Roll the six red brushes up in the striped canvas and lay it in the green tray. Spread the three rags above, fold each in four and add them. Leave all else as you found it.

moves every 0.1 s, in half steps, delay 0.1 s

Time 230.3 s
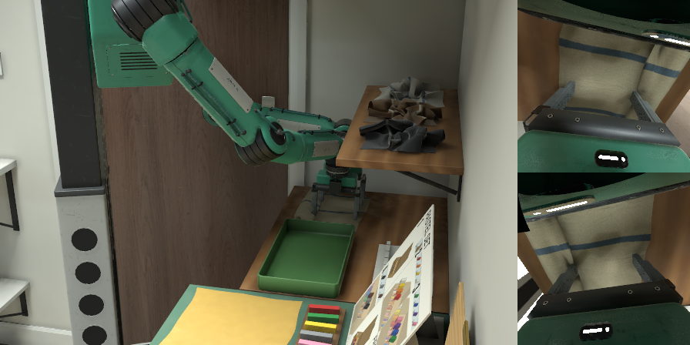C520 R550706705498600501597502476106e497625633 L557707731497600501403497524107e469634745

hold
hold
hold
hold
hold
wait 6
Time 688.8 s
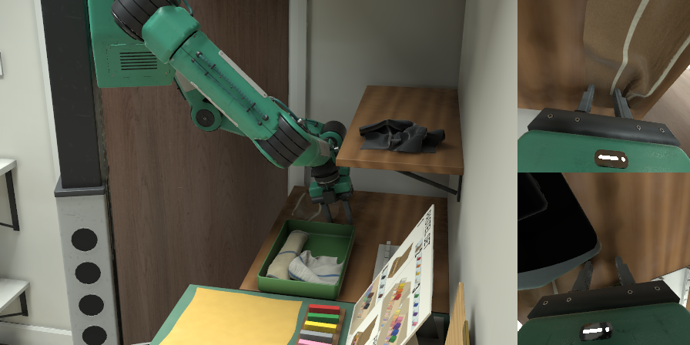C520 R553704688528596502593473474044e508615606 L549706738499597522403494522035e460638747

hold
L499498498500500500497
hold
L500498500500500500497
hold
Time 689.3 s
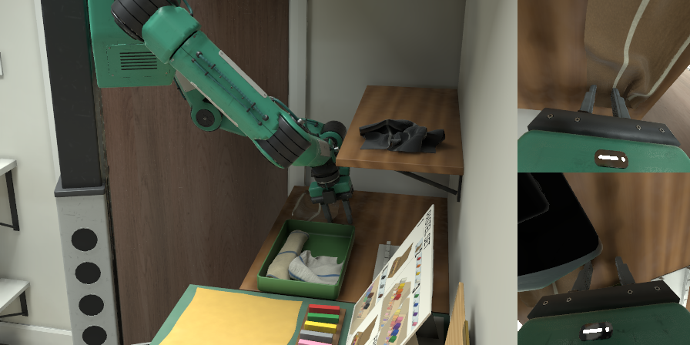C520 R552704688528596502593473474044e508615606 L549707738499597522403493522026e460638747

L498498501500500500497
hold
L497498499500500500497
hold
L497498499500500500497
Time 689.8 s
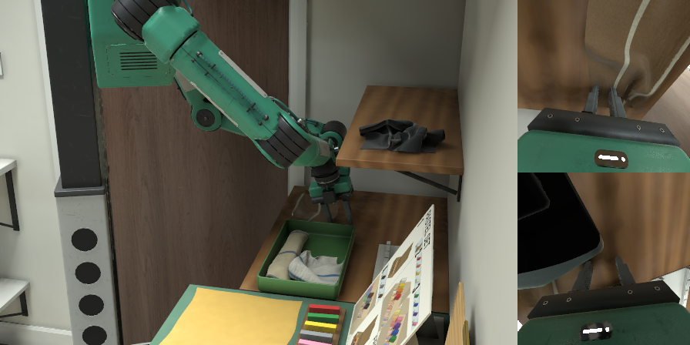C520 R552704688528596502593473474044e508615606 L549706738498597522403493522020e460638747

hold
L498500501500500500497
hold
L498498501500500500497
hold
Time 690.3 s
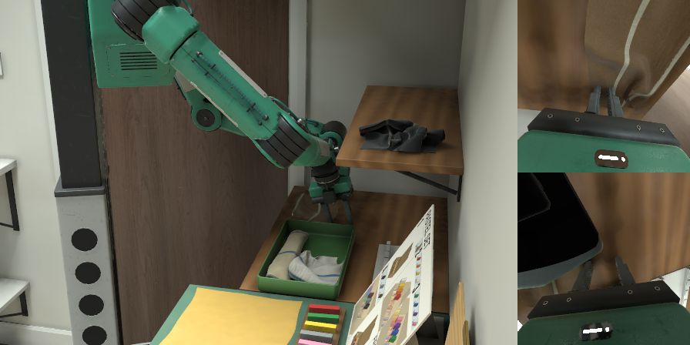C520 R552704688528596502593473474044e508615606 L549707738498597522403493522011e460638747

L497498499500500500497
hold
L499498498500500500497
hold
hold
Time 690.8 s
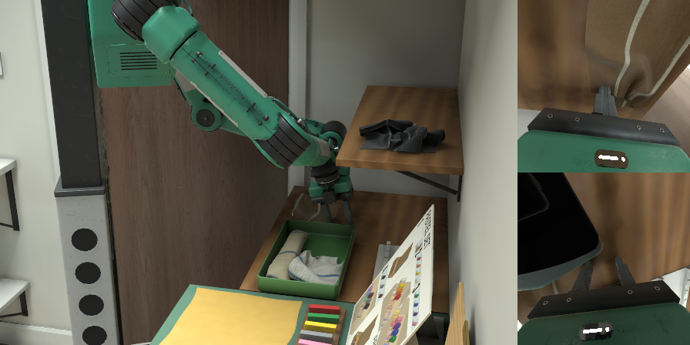C520 R552704688528596502593473474044e508615606 L549706738498597522403493522000e461638747

L498498501
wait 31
L499500503501500497500
L501500506
L500500509503500498500
L502498512505500497500
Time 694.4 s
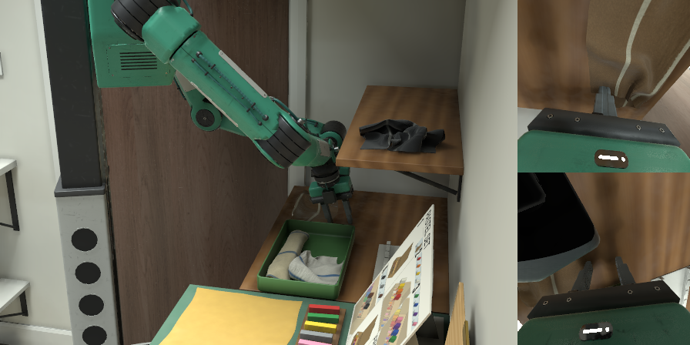C520 R552704688528596502593473474044e508615606 L549707739499597523403494522000e460638748

L502498512505500497500
L502500512503500498500
L502500512503500498500
L502500515505502497500
L502500515504502495500
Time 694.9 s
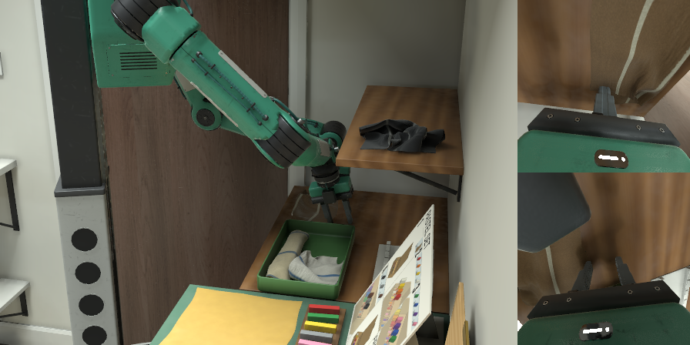C520 R552704688528596502593473474044e508615606 L550707742502596527403495523000e460638749

L502500512504500495500
L501500511
L500500509503500498500
hold
L499500503
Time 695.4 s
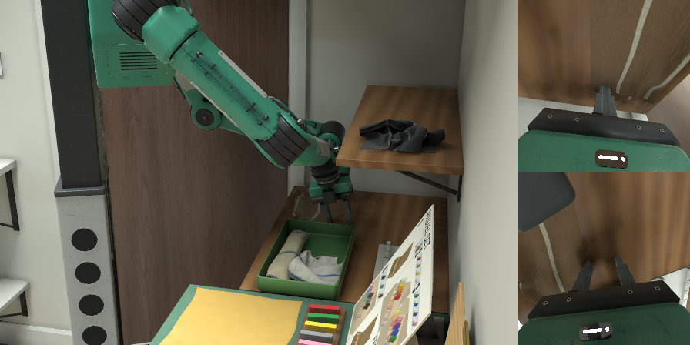C520 R552704688528596502593473474044e508615606 L551706744504595530403497523000e460638750

hold
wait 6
L498500504
L497500506502500499500
L496500509503500498500
L497500511503500498500
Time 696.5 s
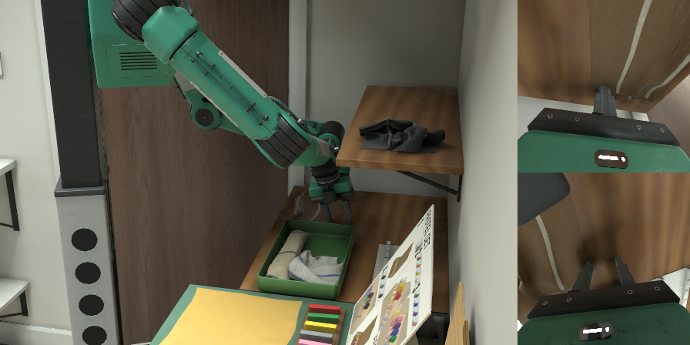C520 R552704688528596502593473474044e508615606 L551706745505595531403498523000e459638751

L496500514503500498500
L497500515505500497500
L496500516505500497500
L495500515505502497500
L495500515505502497500
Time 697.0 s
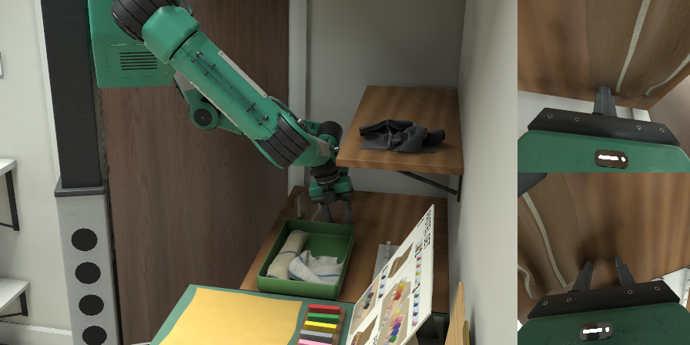C520 R552704688528596502593473474044e508615606 L550706749507594534403499523000e458638753

L496500514505500497500
L496500514
L496500514503500498500
L497500515505500497500
L496500514505500497500
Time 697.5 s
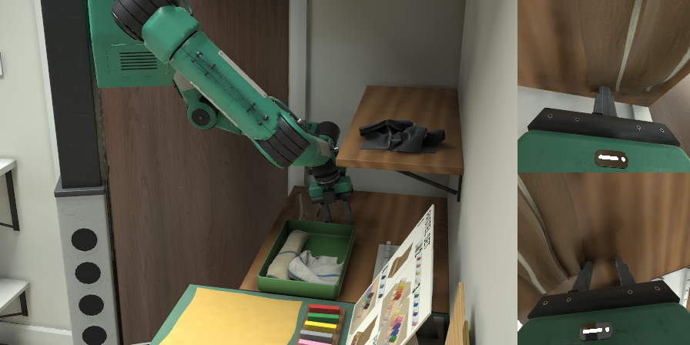C520 R552704688528596502593473474044e508615606 L550706752509592538403500523000e457639755

L497500511503500498500
L498500508503500498500
L497500506
L498500504
hold
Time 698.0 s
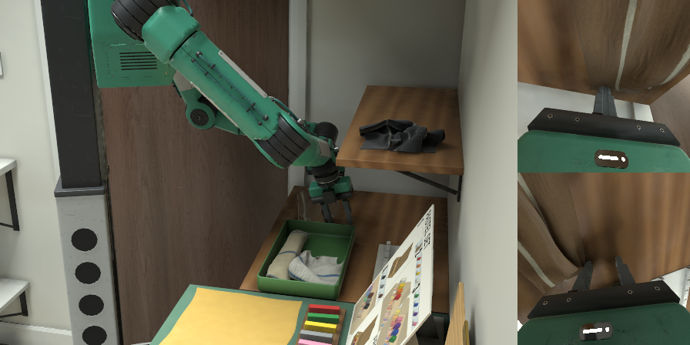C520 R552704688528596502593473474044e508615606 L550706754510591540403501523000e456639756

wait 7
R499490498500502500500
R501476497500504500500
R502464499503506501500
R498460501505508501500
R494466501512514505500
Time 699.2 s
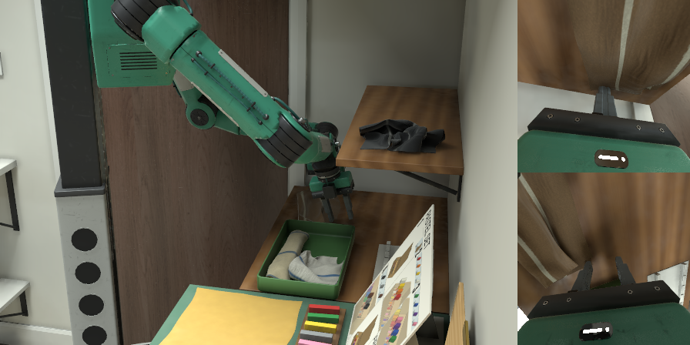C520 R553698687528596502592474470044e509614603 L550706754510591540403501523000e456639756

R493478504516520507500
R490488503519522510500e495502482
R489488504519522510500
R489486504519522510500
R487486505519522510500
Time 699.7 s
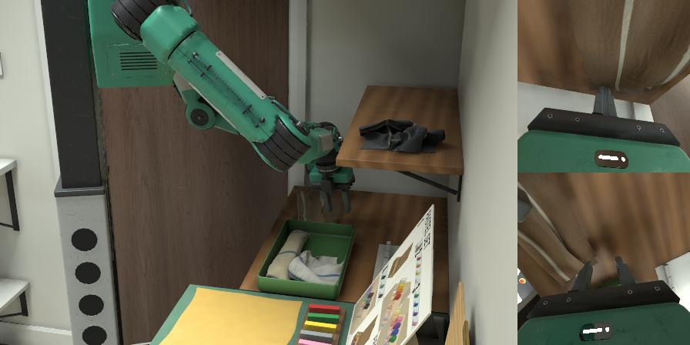C520 R550694688521597513586488449044e507615597 L550706754510591540403501523000e456639756

R488486507521522509500
R487488505519522510500
R487486505519522510500
R488486507519522510500
R488488507519522510500
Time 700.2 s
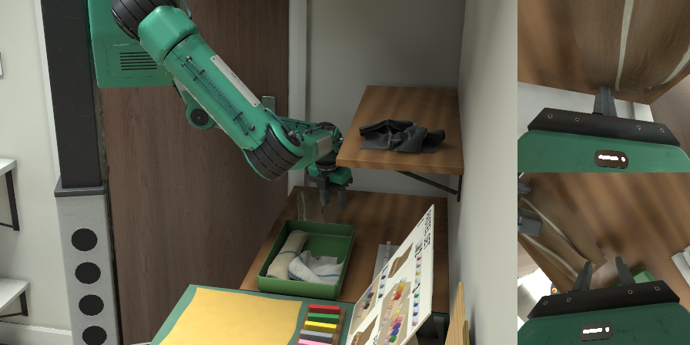C520 R547691690517595527574506432044e502618592 L550706754510591540403501523000e456639756

R488490507519522510500
R489490504512524505500
R489490504503528501500
R490490506496530498500
R491492505495530496500
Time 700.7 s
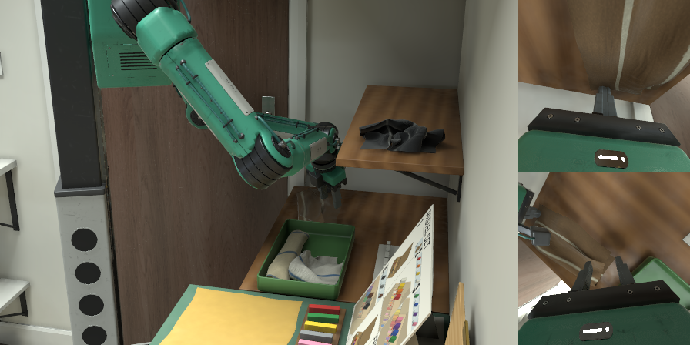C520 R545688691520593530555514418044e497621591 L550706754510591540403501523000e456639756

R492494502494530494500
R492494502493530495500
R489494504494530497500
R490494503494530497500e494512526
R490494503493530495500
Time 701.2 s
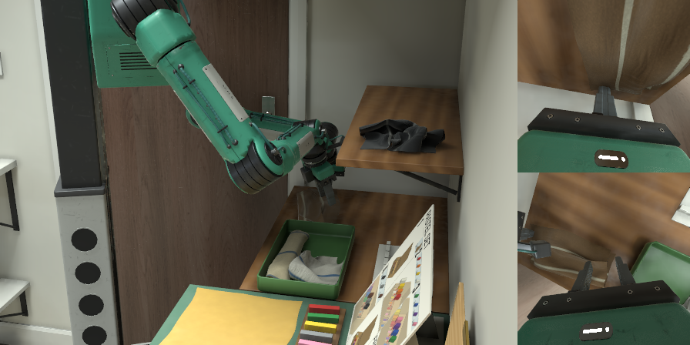C520 R543687692530594518531508405044e493626596 L550706754510591540403501523000e456639756

R489494504493530495500
R488494502493530495500
R490494503493528495500
R492494502494524497500
R492496502496518498500
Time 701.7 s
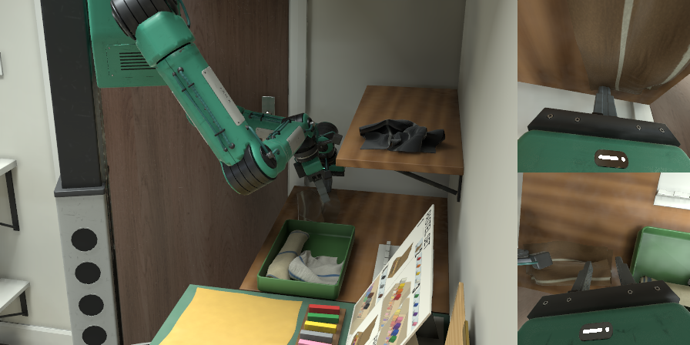C520 R541686693537593503506501400044e490630603 L550706754510591540403501523000e456639756

hold
hold
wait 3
R500500500
hold
hold
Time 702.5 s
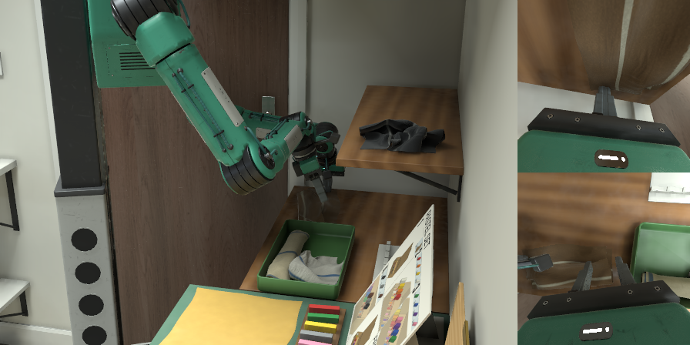C520 R541686693538593501502500400044e490630605 L550706754510591540403501523000e456639756

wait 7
R498506504500502500500
R493516508500504500500
R489528513500506500500
R488536516498508501500
R487538517500508500500e494506529
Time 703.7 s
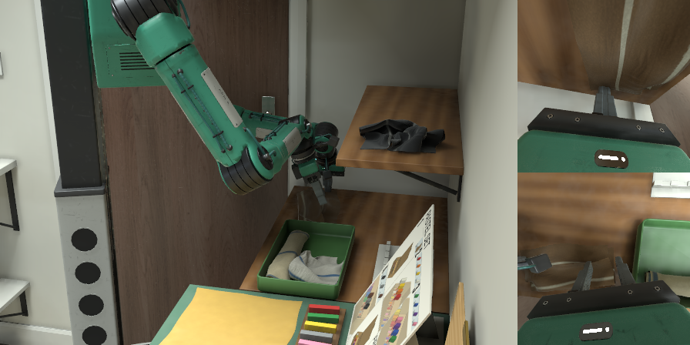C520 R539690695537593500499500400044e488632609 L550706754510591540403501523000e456639756

R488538516500508500500
R491534512500506500500
R492528509500504500500
R494522506
R494522506
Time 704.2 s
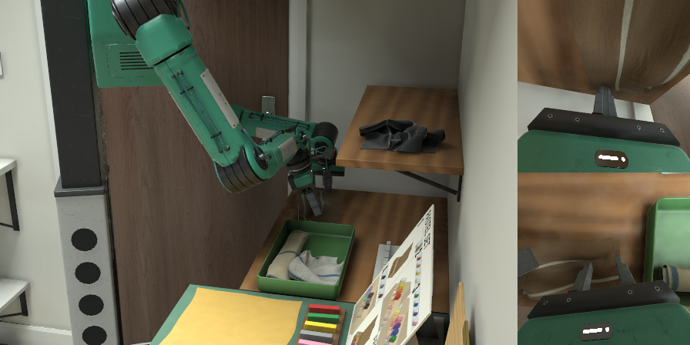C520 R537699699537593497493500400044e485633614 L550706754510591540403501523000e456639756

R495522503
R495520503
R497516502
R497510502
R498504501
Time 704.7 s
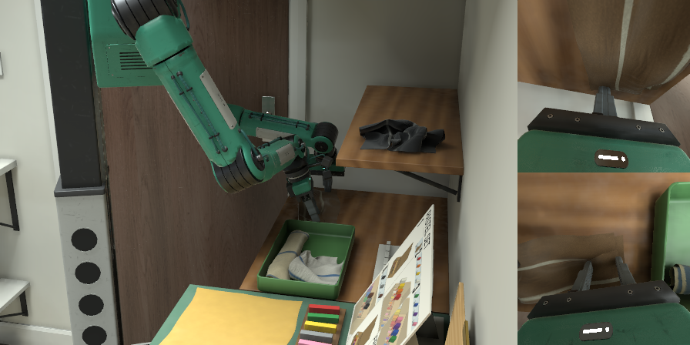C520 R537705699537593497493500400044e484634616 L550706754510591540403501523000e456639756

hold
R499500498500500500497
R499500498500500500496
R497500499500500500509
R498500501500500500490
hold
R499500498500500500510
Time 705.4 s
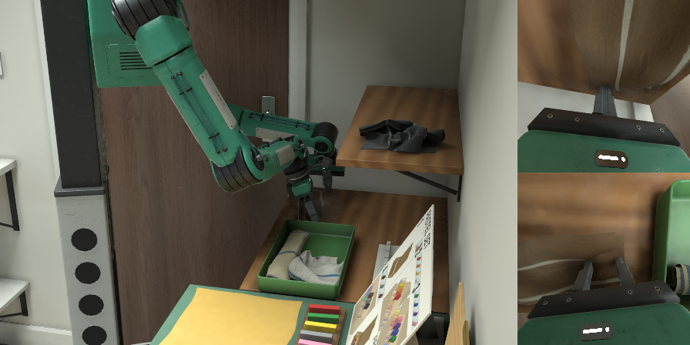C520 R537705700537593497493499400035e484634616 L550706754510591540403501523000e456639756

R499500498502500499509
hold
hold
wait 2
R496500500
R491500500
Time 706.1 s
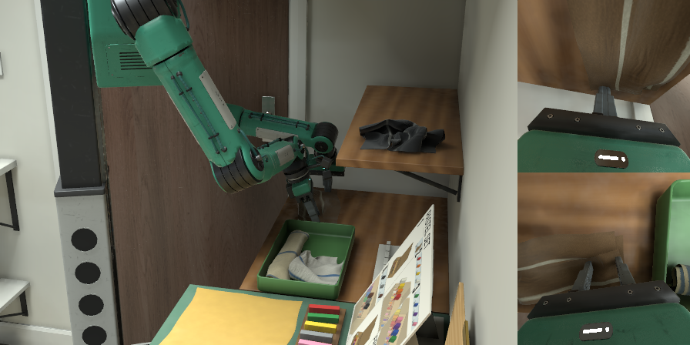C520 R536705700538593497493500400044e484634616 L550706754510591540403501523000e456639756

R487500501
R484500500
R484500500
R485500502
R483500503
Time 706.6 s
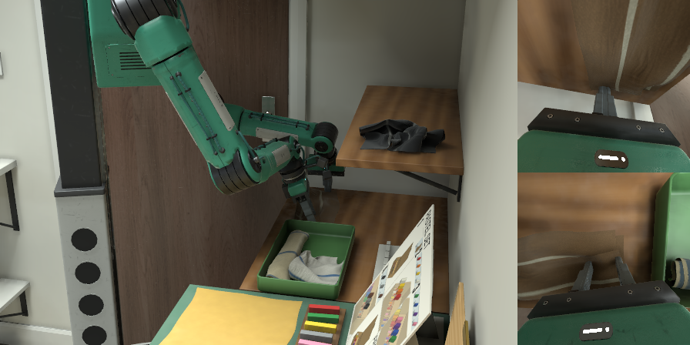C520 R533705700538593498493500400044e482635615 L550706754510591540403501523000e456639756

R482500501
R482500501e502500499
R482500501
R482500501
R482500501
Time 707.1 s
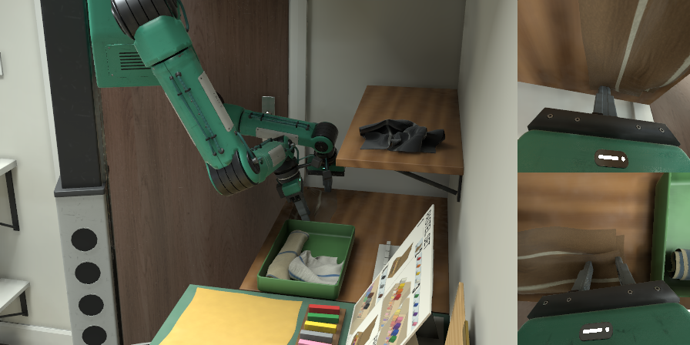C520 R529705700538593498493500400043e481636615 L550706754510591540403501523000e456639756

R487500501
R490500499
hold
hold
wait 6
R499492498
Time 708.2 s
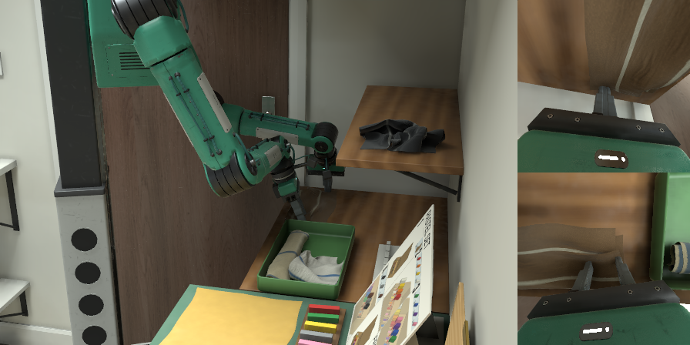C520 R527705701538593498493500400043e480636614 L550706754510591540403501523000e456639756

R501482497
R506470494501500502500
R510462490
R512462484506502506500
R514464480509504508500
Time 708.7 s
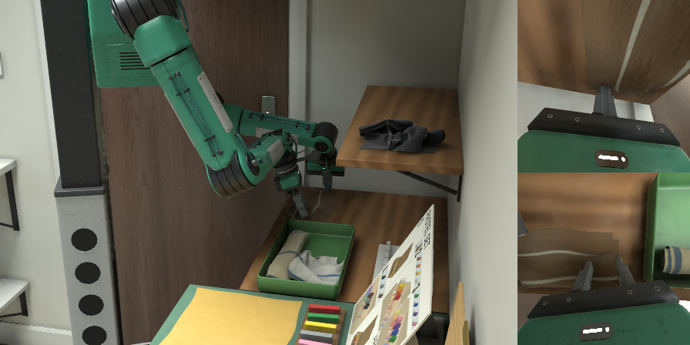C520 R529698699535593499493502400044e482635611 L550706754510591540403501523000e456639756

R515468478512504509500
R517470477512502509500
R512476481508502507500
R511482487507502505500
R503490494e510494490
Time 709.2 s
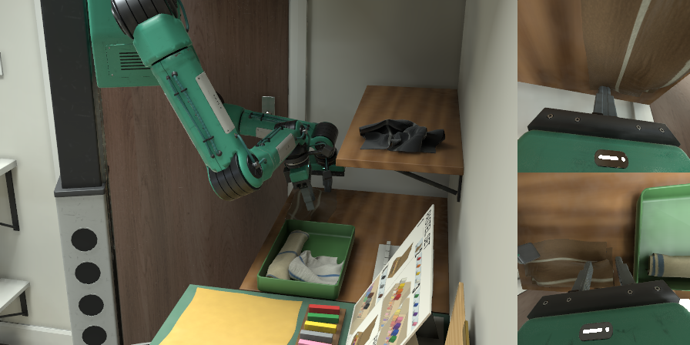C520 R533691694529596507490510401044e483634604 L550706754510591540403501523000e456639756

hold
hold
hold
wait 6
L497494499
L496484498498500501500
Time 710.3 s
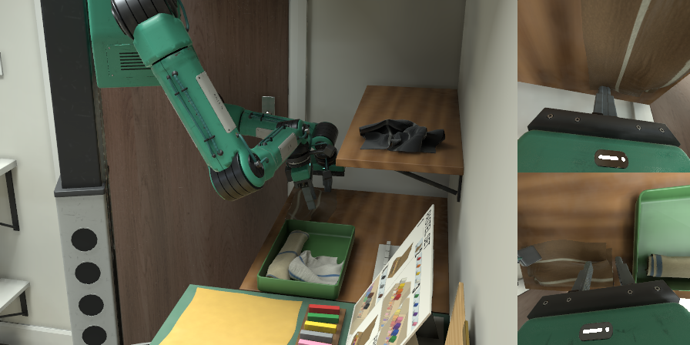C520 R533691693528596507490511401044e484633603 L550706754510591540403501523000e456639756

L495474496497500502500
L494466494496500500500
L492460493496500500500
L492458493495500499500
L490448490489496493500
